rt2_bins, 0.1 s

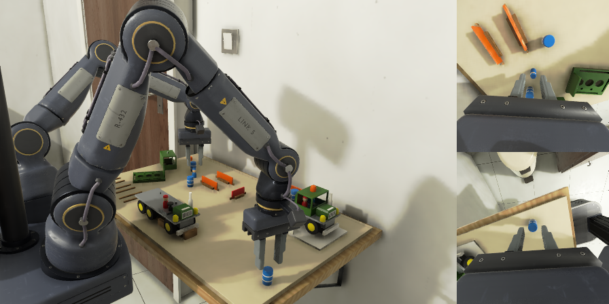R 344 -426 73, 0 0 -100, -97 26 0, 36. L 576 136 72, 0 0 -100, -87 50 0, 30. Base. Camera -162 -840 531, 64 69 -33, 74 -67 2

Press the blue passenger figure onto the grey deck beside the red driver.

0 128 128 128 128 128 128 172 128 128 123 128 128 128 185 128 128 128
